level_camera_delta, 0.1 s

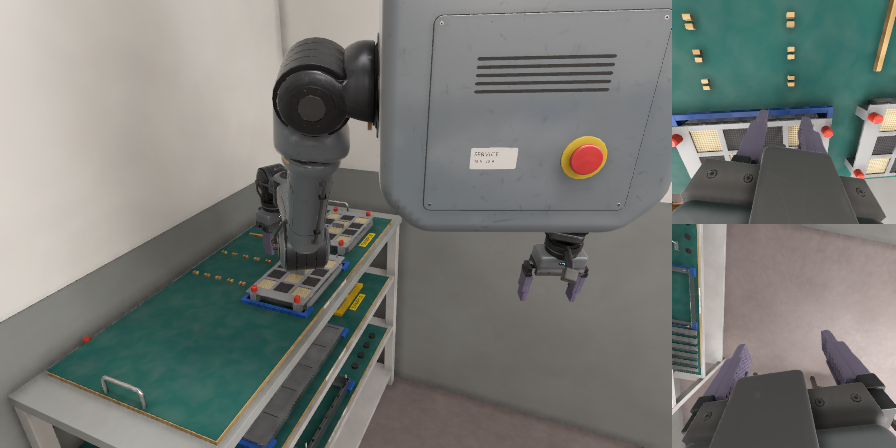R 451 555 825, 1 98 20, 100 0 -6, 94. L -186 571 1118, -5 99 10, 59 -5 80, 42. Base. Camera 656, -1 41 91, 100 3 0

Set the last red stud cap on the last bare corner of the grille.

R500500500500500500500 L460503465506514507500 B500500500
